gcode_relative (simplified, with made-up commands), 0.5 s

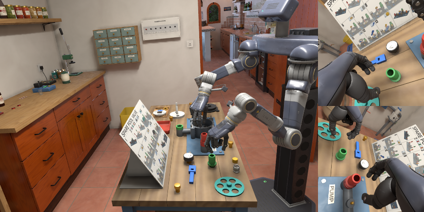R 510 49 147, 2 0 -100, 79 61 2, 39, tips 15 19 124, 25 73 125, 6 74 125, -10 42 58, -22 41 52. L 521 249 109, 0 -1 -100, -99 17 0, 40, tips 15 -20 124, 24 -74 126, 6 -74 126, -10 -40 66, -21 -39 60. Base. Camera 923 1073 659, -18 -92 -34, -97 23 -10

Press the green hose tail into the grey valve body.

T1 G91 G1 X-2.0 Y-131.7 Z17.6 A0.3 B0.6 C-11.9 S40.0
T1 M100 (thumb) 0.0 1.6 0.1
T1 M100 (index) 0.0 -0.7 1.0
T1 M100 (middle) 0.0 -1.5 0.1
T1 M100 (ring) 0.1 -1.3 5.6
T1 M100 (little) 0.8 -2.6 4.7
T2 G91 G1 X4.9 Y-33.4 Z-33.4
